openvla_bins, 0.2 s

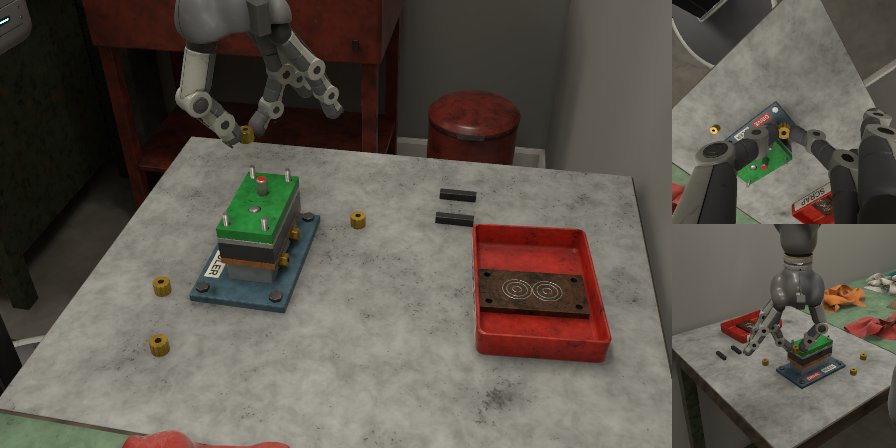R -102 -113 799, 3 80 60, 80 -39 47, 11, tips 0 -18 175, 30 105 172, 0 16 177, -30 100 174. Base. Camera 512, -3 -80 -60

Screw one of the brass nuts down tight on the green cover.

131 126 110 127 75 89 0 128 128 128 128 128 128 128 128 128 128 127 129 128 128 128
